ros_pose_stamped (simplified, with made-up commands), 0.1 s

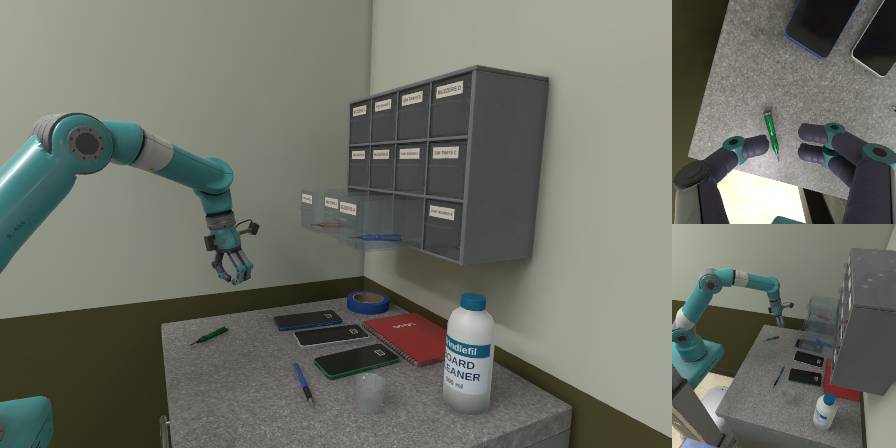R 326 -400 113, -1 -18 -98, -86 -51 9, 22, tips 0 -19 108, 10 17 109, -10 17 109. Camera -521 -312 372, 92 -35 -15, -35 -94 2
pose: {position: {x: 0.3258, y: -0.3999, z: 0.1134}, orientation: {x: 0.867, y: -0.490, z: 0.041, w: 0.078}}
gripper: {position: 0.0217}
thumb: {thumb_x: 0.0000, thumb_y: -0.0188, thumb_z: 0.1080}
index: {index_x: 0.0097, index_y: 0.0175, index_z: 0.1090}
middle: {middle_x: -0.0097, middle_y: 0.0171, middle_z: 0.1088}

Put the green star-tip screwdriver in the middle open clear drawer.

pose: {position: {x: 0.3288, y: -0.3829, z: 0.0717}, orientation: {x: 0.889, y: -0.457, z: 0.014, w: 0.024}}
gripper: {position: 0.0212}
thumb: {thumb_x: 0.0000, thumb_y: -0.0182, thumb_z: 0.1080}
index: {index_x: 0.0097, index_y: 0.0173, index_z: 0.1089}
middle: {middle_x: -0.0097, middle_y: 0.0172, middle_z: 0.1088}
